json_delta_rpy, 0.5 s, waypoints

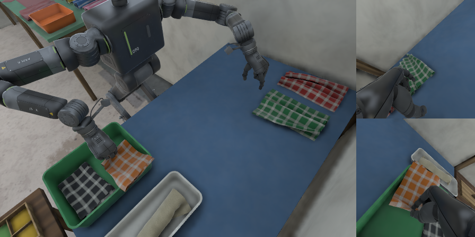R 279 -402 80, -22 1 -98, 97 -5 -22, 0, tips 14 39 125, 17 54 126, 7 44 64, -10 42 57, -22 41 52. L 528 224 102, 0 0 -100, -99 17 0, 47, tips 15 -4 124, 15 -90 125, 6 -44 74, -10 -40 66, -22 -39 60. Base. Camera 778 -454 740, -48 39 -79, 74 66 -12

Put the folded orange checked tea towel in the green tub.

{"right": {"position": {"x": -63.3, "y": -2.8, "z": -44.6}, "rotation": {"roll": 0.3, "pitch": 0.6, "yaw": -0.1}, "thumb": {"thumb_x": 2.3, "thumb_y": 11.3, "thumb_z": -3.4}, "index": {"index_x": 1.5, "index_y": -11.6, "index_z": -3.9}, "middle": {"middle_x": 0.0, "middle_y": 0.0, "middle_z": -0.1}, "ring": {"ring_x": -0.2, "ring_y": 0.2, "ring_z": -0.3}, "little": {"little_x": 0.7, "little_y": -0.9, "little_z": 0.8}}, "left": {"position": {"x": 0.0, "y": 0.1, "z": -0.1}, "rotation": {"roll": -0.1, "pitch": 0.1, "yaw": 0.0}, "thumb": {"thumb_x": -0.1, "thumb_y": -0.1, "thumb_z": 0.0}, "index": {"index_x": 0.0, "index_y": 0.2, "index_z": 0.0}, "middle": {"middle_x": 0.0, "middle_y": -0.4, "middle_z": -0.6}, "ring": {"ring_x": 0.0, "ring_y": 0.0, "ring_z": 0.1}, "little": {"little_x": 0.2, "little_y": 0.0, "little_z": 0.1}}, "base": {"forward": 0.0, "left": -0.1, "turn_left": 0.0}}
